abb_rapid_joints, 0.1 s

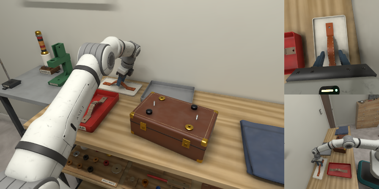R joints -20 63 47 24 69 -91, 734 332 840, -8 37 -92, 98 21 0, 46. Torso joints 423. Camera 58 -292 1355, 68 48 -56, 56 -83 -1
MoveAbsJ [-19.8,63.4,46.8,23.9,68.5,-90.6], vmax, fine, tool0;
g_MoveTo 46.0;
Set_torso [422.8];

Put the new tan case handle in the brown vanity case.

MoveAbsJ [-19.8,63.4,46.7,23.9,68.6,-90.6], vmax, fine, tool0;
g_MoveTo 6.0;
